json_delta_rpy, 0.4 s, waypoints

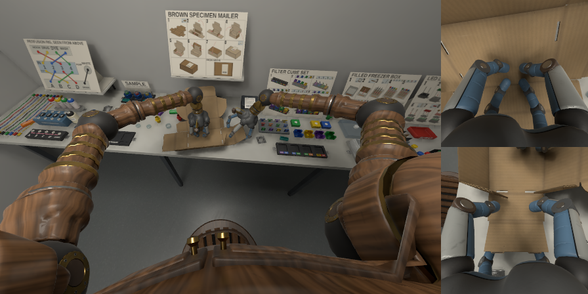R 693 -187 44, 0 50 -86, 71 -61 -36, 90, tips 0 -54 179, 54 0 179, 0 55 179, -54 0 179. L 738 30 21, -2 0 -100, -61 79 2, 36, tips 0 28 178, 28 -1 179, -1 -27 179, -28 0 179. Base. Head -8 56. Camera 104 -12 762, 56 -8 -83, -14 -99 0

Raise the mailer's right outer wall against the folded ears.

{"right": {"position": {"x": 1.3, "y": 33.7, "z": -5.3}, "rotation": {"roll": -4.1, "pitch": 0.1, "yaw": 0.0}, "thumb": {"thumb_x": 0.0, "thumb_y": -0.1, "thumb_z": 0.0}, "index": {"index_x": 0.1, "index_y": 0.0, "index_z": -0.1}, "middle": {"middle_x": 0.4, "middle_y": -0.3, "middle_z": 0.0}, "ring": {"ring_x": -0.1, "ring_y": 0.7, "ring_z": 0.0}}, "left": {"position": {"x": -3.6, "y": 0.1, "z": -18.4}, "rotation": {"roll": 0.2, "pitch": 1.9, "yaw": -0.4}, "grip": 0.25, "thumb": {"thumb_x": 0.0, "thumb_y": 0.1, "thumb_z": 0.0}, "index": {"index_x": 0.3, "index_y": 0.6, "index_z": 0.2}, "middle": {"middle_x": 10.0, "middle_y": -12.1, "middle_z": 5.9}, "ring": {"ring_x": -23.0, "ring_y": -6.0, "ring_z": 7.9}}, "base": {"forward": 0.0, "left": 0.1, "turn_left": 0.0}}
